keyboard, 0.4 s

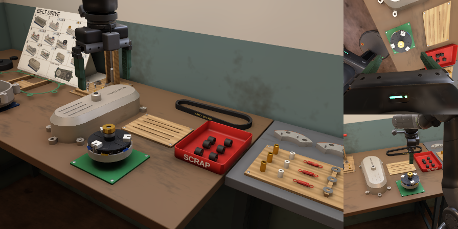R -151 265 739, 0 100 0, 74 0 67, 110. Camera 497, 1 43 90, 100 -2 0

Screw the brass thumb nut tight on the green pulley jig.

esc
